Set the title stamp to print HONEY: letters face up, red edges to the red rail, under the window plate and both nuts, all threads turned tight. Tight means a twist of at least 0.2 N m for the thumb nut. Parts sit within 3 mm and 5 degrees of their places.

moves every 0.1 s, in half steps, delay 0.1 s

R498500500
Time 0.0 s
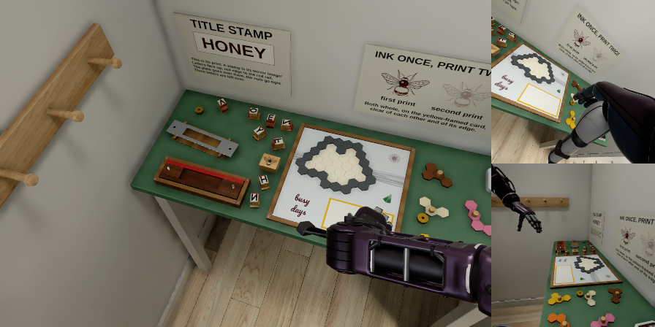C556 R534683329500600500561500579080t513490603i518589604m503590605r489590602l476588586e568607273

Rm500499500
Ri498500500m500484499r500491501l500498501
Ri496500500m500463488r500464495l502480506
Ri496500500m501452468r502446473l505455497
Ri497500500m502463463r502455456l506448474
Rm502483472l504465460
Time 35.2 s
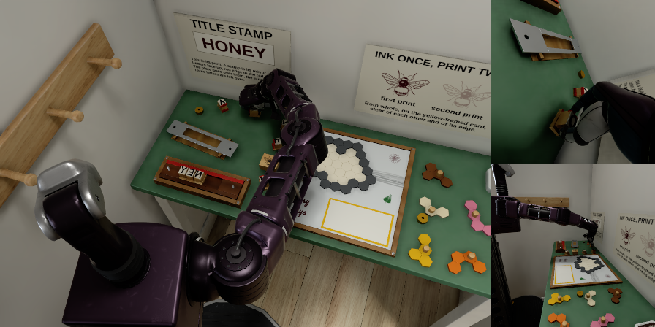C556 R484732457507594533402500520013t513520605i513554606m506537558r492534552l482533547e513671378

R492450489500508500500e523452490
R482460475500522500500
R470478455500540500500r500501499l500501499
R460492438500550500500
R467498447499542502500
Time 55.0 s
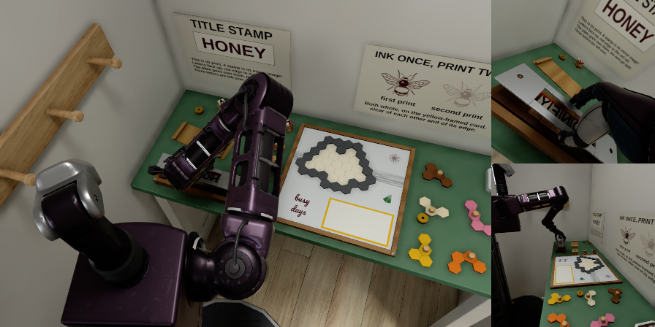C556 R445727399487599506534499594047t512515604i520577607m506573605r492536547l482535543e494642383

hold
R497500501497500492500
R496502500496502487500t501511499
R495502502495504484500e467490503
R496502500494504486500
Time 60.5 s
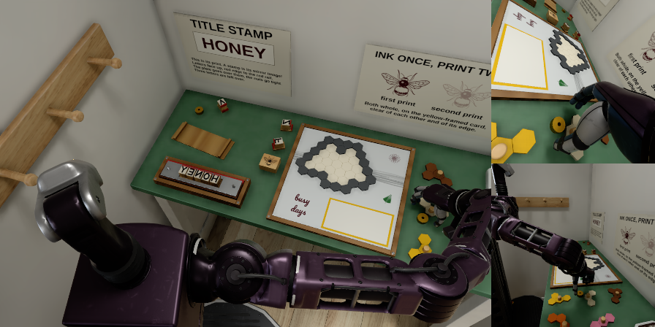C556 R588733363500600500454500589059t513504605i520575606m505575605r492534555l482533550e556668300

hold
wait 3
R496498500
hold
hold
hold
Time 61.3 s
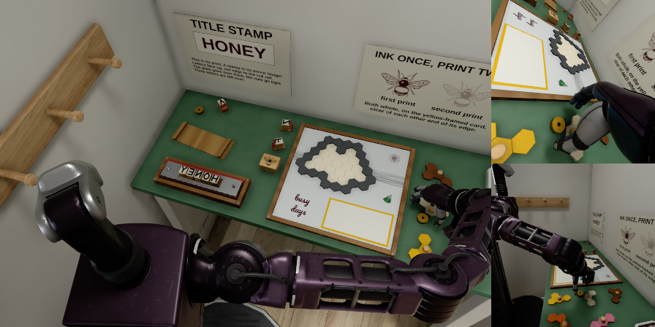C556 R588733363500600500454500589059t513504605i520575606m505575605r492534555l482533550e556668300

R496512498t500504500i500496500m500495500
R497528496e503488520
R497534496t500504500i500496500m500495500e504486527
R496532498498500499500t500504500i500496500m500495500e504488527
R498518499t500504500i500496500m500495500
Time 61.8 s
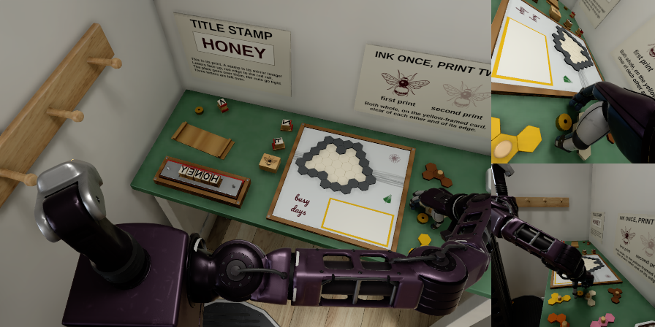C556 R588738362500600500454500589050t513507605i520571606m505570605r492534555l482533550e556666302

R497508501t500504500i500496500m500495500
Rt500504500i500495500m500495500
Rt500504500i500495500m500495500
Rt500504500i500495500m500495500
Rt500504500i500495500m500495500
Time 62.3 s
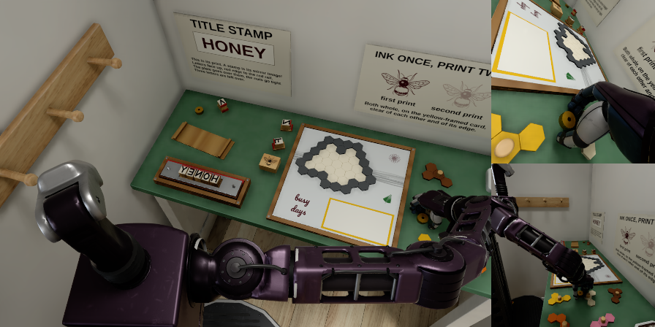C556 R588740362500600500454500589037t513513605i519564606m505562605r492534555l482533550e557665305

Rt500504500i500494500m500495500
Rt500504500i500494500m500495500
Rt500505500i500494500m500495500
Rt500505500i500494500m500495500
Rt500505500i500494500m500495500
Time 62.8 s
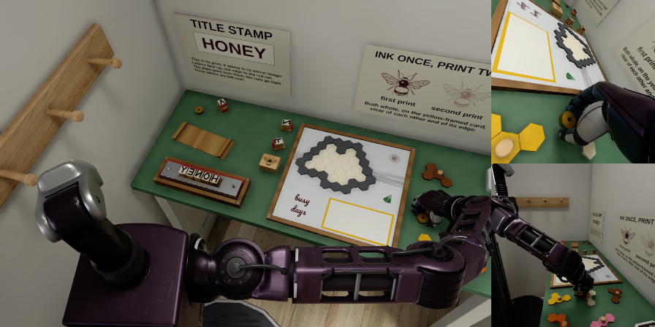C556 R588740362500600500454500589024t513519605i520556606m505555605r492534555l482533550e557665305

Rt500505500i500494500m500495500
Rt500504499i500498499m500499499
Rt500509498i500497498m500498498r500500499l500500498
R496498498m500498498r500500497l501500498
Rt501510498i499495499m500495499
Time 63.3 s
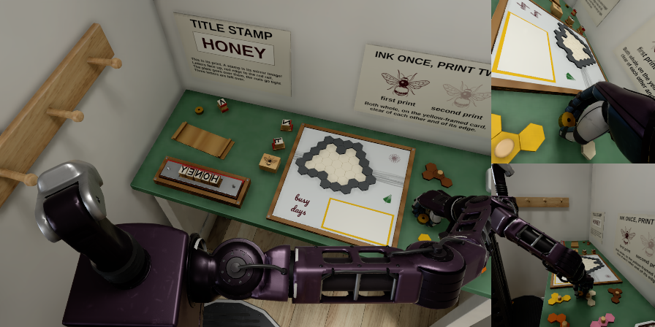C556 R588740362500600500454500589020t513521605i520553605m505553605r492534555l482533549e557665305

Ri499494499m500495499l501500498
Rr500500498
R496486500
R496464500r500500498l500500498
R495436502
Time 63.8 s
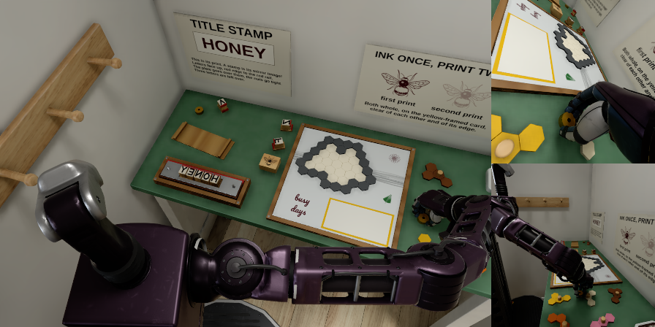C556 R588738362500600500454500589019t513521605i520553606m505553606r492534551l483533547e557666304

R493414501t501508498i499496499r500500498
R468416513500490500500t501507499r500501499l500501499
R425438531500478500500t501508498
R385466551500466500500t501509498
R366484558500460500500t501510498i499495499r499501499l500501499
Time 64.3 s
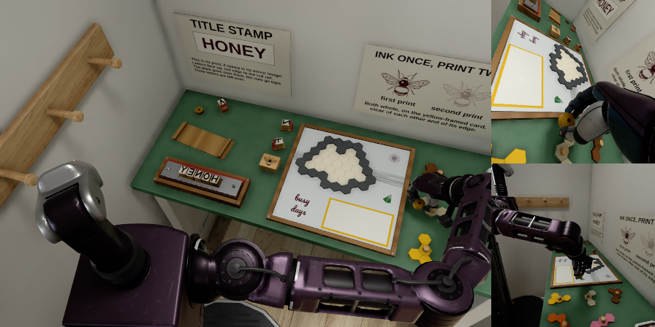C556 R579722366501600500446500584019t513521605i520553606m505553606r492535549l482534545e556665296

R359494562499454502500
R357498563499452502500
R356498564499448502500
R355498562501442503500
R355498562501434503500
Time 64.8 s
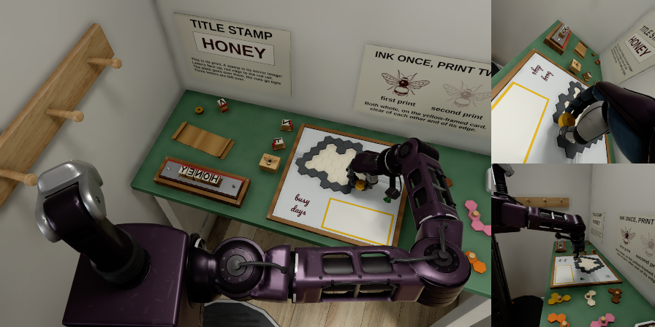C556 R546720381501600499418501557019t513521605i520553606m505553606r491535549l482535544e557663305

R355498562502426501500
R357498563500420500500
R362496561499414502500
R366496558499410502500
R369496556499408502500
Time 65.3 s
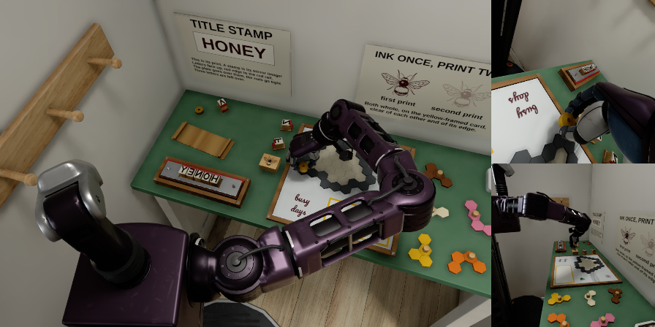C556 R512720396501600500400501494019t513521605i520553606m505553606r491535549l482535544e552660335

R373498553500410500500
R385498548502418501500
R404498538502434501500
R432496527502454501500e406440577
R461496514501474498500e436448545
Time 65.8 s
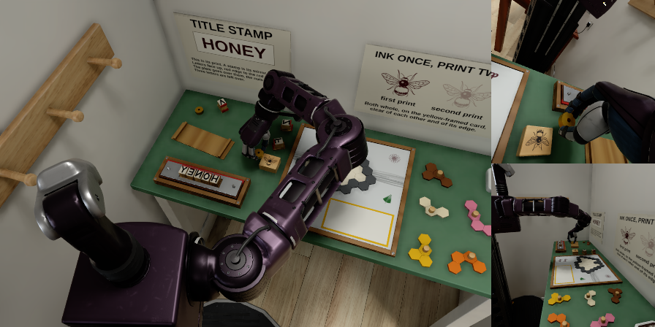C556 R487720407500600500423500436019t513521605i520553606m505553606r491535549l482535544e530659367

R486496506501488498500e470476518
Re494498503
hold
hold
B500500501
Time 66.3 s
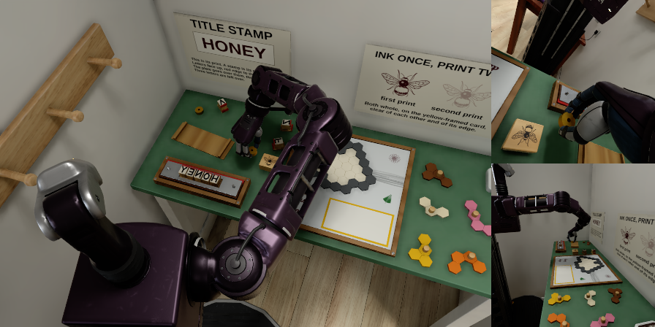C556 R482720410500600500431500427019t513521605i520553606m505553606r491535549l482535544e521652373

R496498498 B499499507
B498498520
B497497534
B496497547
B495496559
